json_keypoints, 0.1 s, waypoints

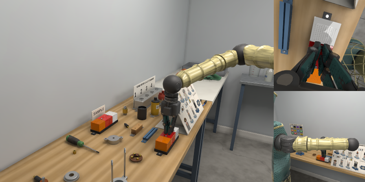R 588 -273 935, -1 0 -100, -100 3 1, 8. Camera 284 647 1435, 45 -84 -31, -88 -48 3
{"arm": {"points": [588.5, -272.3, 1055.3, 601.5, -273.2, 935.3, 573.9, -272.4, 935.4]}}

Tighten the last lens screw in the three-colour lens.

{"arm": {"points": [591.8, -274.1, 1052.0, 604.4, -277.3, 932.0, 579.8, -269.7, 932.0]}}
